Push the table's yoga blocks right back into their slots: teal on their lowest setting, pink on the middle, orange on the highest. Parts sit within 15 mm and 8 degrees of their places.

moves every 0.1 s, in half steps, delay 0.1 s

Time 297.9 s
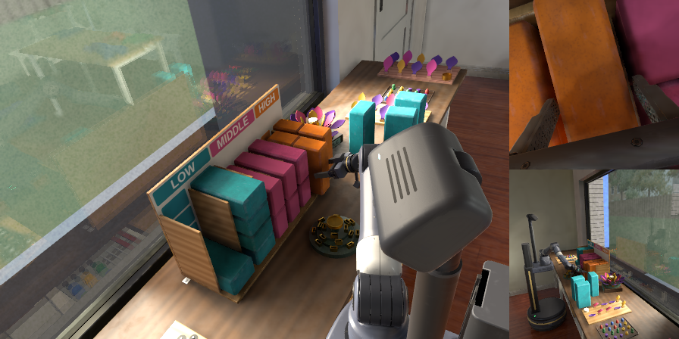C537 R529742559425542551445501417085e559668462

R509506490
R520514484
R529522479
R532526476
R527522480
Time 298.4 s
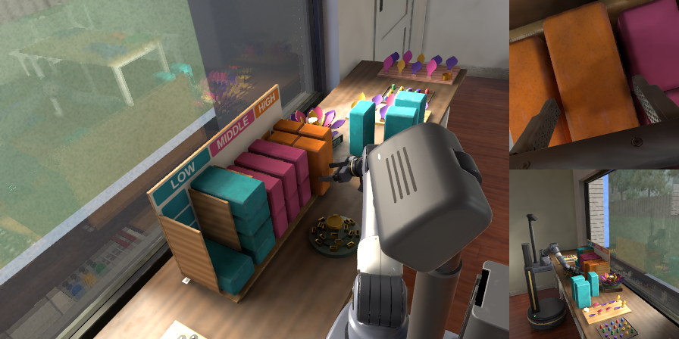C537 R534746555425542551444501417085e562669461

R520514484
R509508490
hold
R499498498
R499498498500500500464
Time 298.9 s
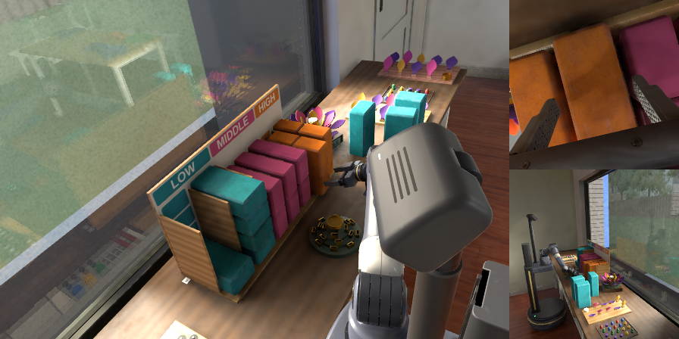C537 R537749553425542551445501417085e565670461

hold
hold
hold
hold
hold
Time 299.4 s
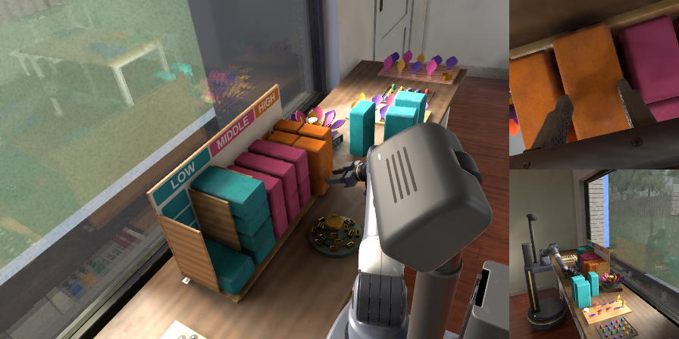C537 R537749553425542551445501417049e565670461

hold
R492498503
R484498510
R478498515
R474500516
R472498517
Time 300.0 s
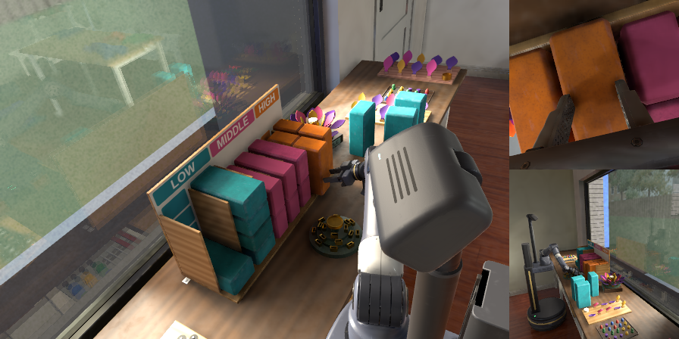C537 R534749555425542550445501417049e563671462

R471498515
R477498513
R484498510
R491498503
R492498501500500500500
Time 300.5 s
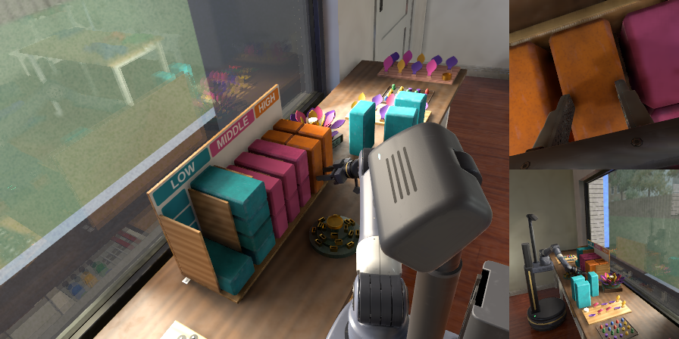C537 R529749559425542551444501417049e559673464

hold
hold
hold
R509492490
R523480481499502498500
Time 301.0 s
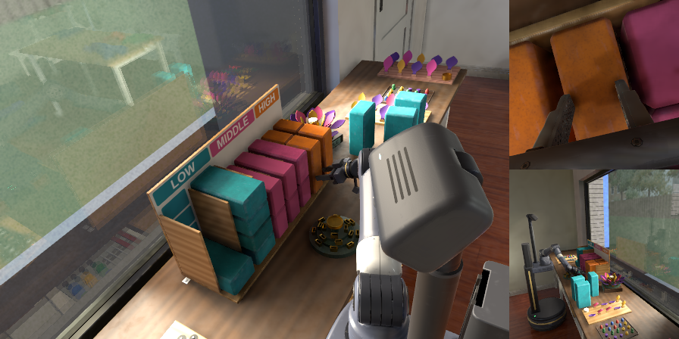C537 R529749559425542551444501417049e559672463

R538460471504508494500
R545442465509516490540
R532438471510522488540
R511444483511524483540
R500446489512526481540
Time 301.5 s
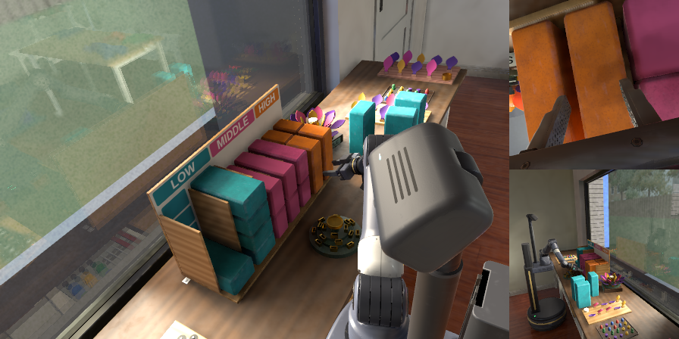C537 R537737552436544563434510425063e561657455

R497446491512528481538
R495446491511528483500
R492444490508526482500
R492440490508526480500
R494436489508528480500
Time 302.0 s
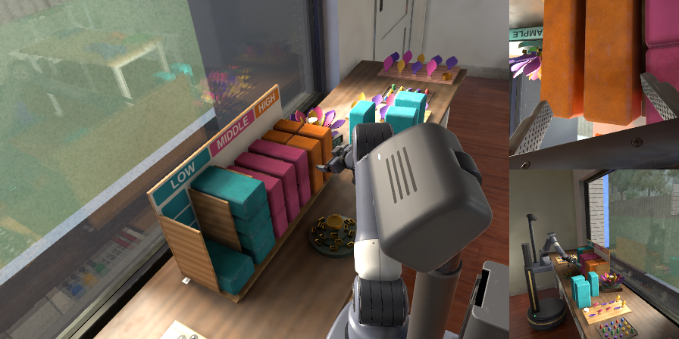C537 R536720550466546582420532449105e549636440

R495430487508528480500
R497422486505528479500
R498416484501526478500
R499416481497524480500
R501430485495516485500
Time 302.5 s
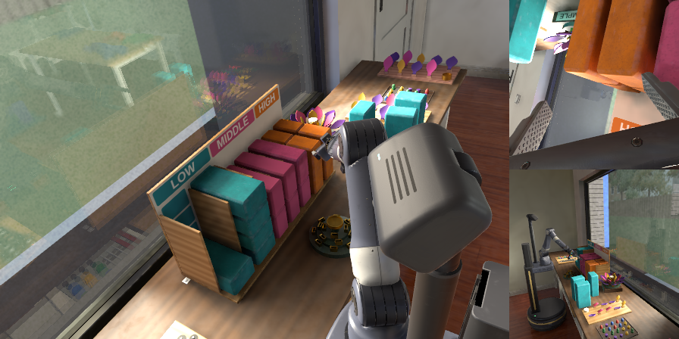C537 R535701546493547588418547468105e541626427

R501456491495508491500
R501478496
R501494497497502499500
hold
R500498500500500500500
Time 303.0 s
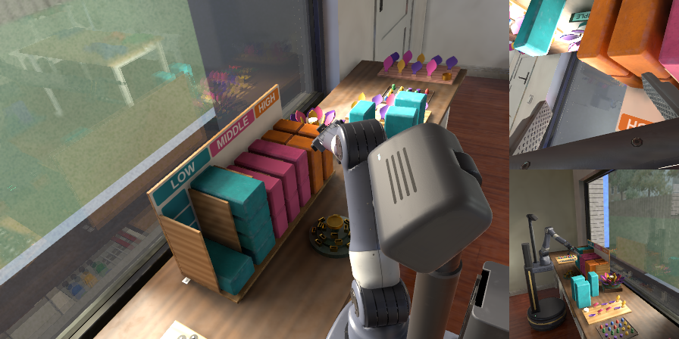C537 R535693544502550586419551472105e539622420

hold
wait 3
R502500499
R504502499
hold
hold
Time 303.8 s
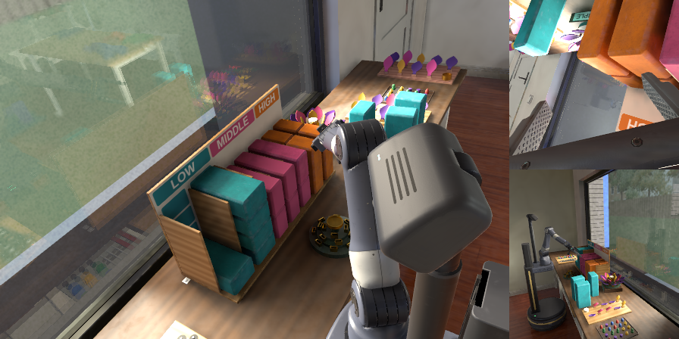C537 R535693544502550587419551472105e539622420

hold
B500498500
B499494500
B499487500
B498478500
B497471500
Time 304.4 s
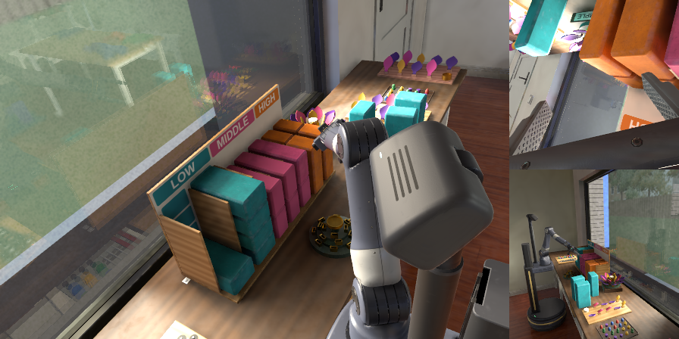C537 R537693546502550587419551472105e541622422

B497464500
B496458500
B496453500
B495446500
B495442500
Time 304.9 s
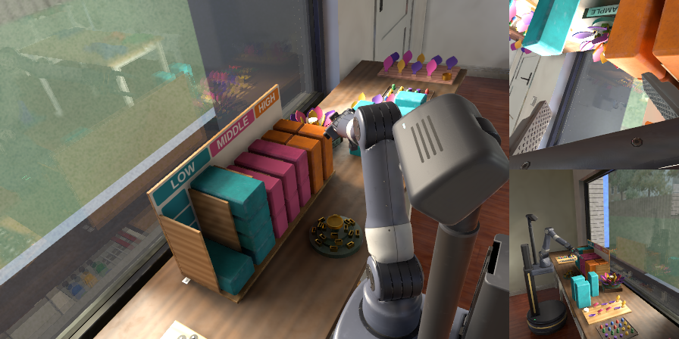C537 R552693565502550587419551472105e558622443

B494438500
B494435500
B494432500
B494431500
B494430500
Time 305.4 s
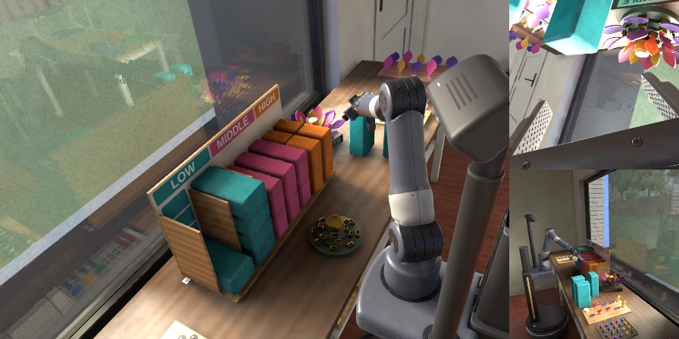C537 R572693590502550587419551472105e576622466

B494430500
B494430500
B494433500
B494436500
B494439499
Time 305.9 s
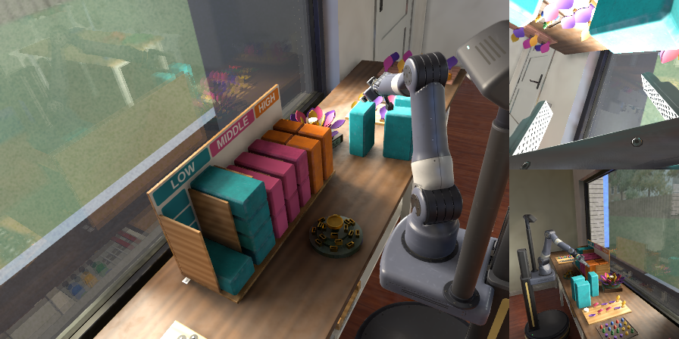C537 R598693623502550586419551472105e604622502

B495443499
B495447500
B496452500
B496459500
B497465500
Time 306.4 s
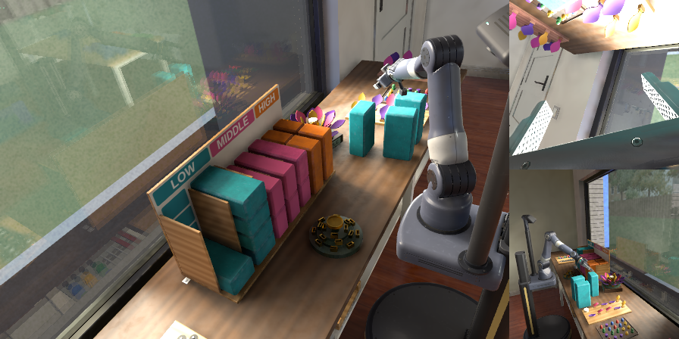C537 R617693646502550586419551472105e622622524

B497472500
B498479500
B499486500
hold
hold
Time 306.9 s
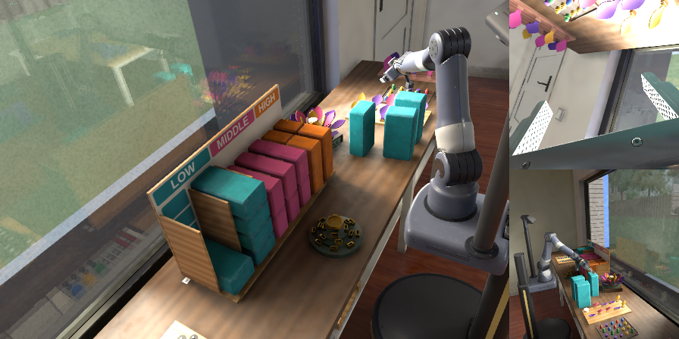C537 R625693655502550586419551472105e628622531

hold
hold
hold
R501504496492502496500
R502510493485502493500
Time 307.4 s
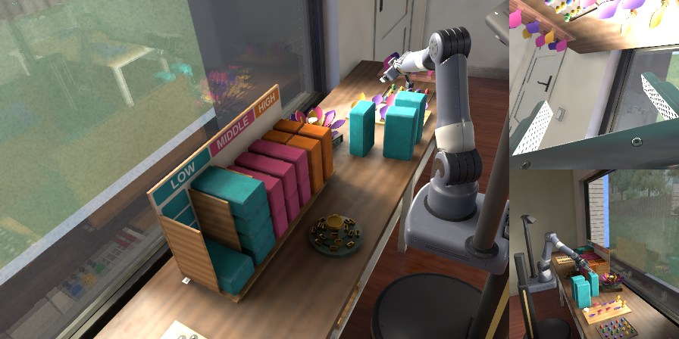C537 R625693655502551586419551472105e628622531

R505516490477502489500
R508520487468500488500
R510520481464498490500
R514516480463496492500
R517512481464494496500
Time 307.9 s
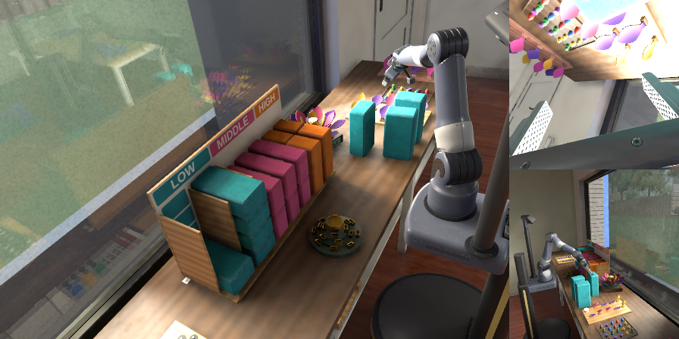C537 R627698652508571570424549458105e628624534

R517512481463490497500
R520512478463490498500
R521510475465488498500
R523508475465488498500
R525508474466488500500
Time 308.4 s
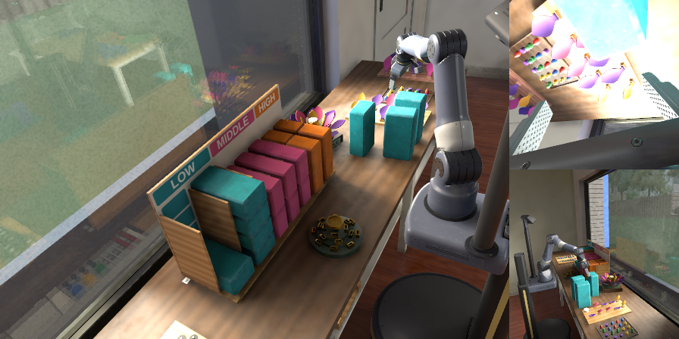C537 R631701647505589545430535438105e630627539

R526508471465488502500
R527508469464486500500
R525506470464486500500
R523506470467488502500
R519504476475490503500
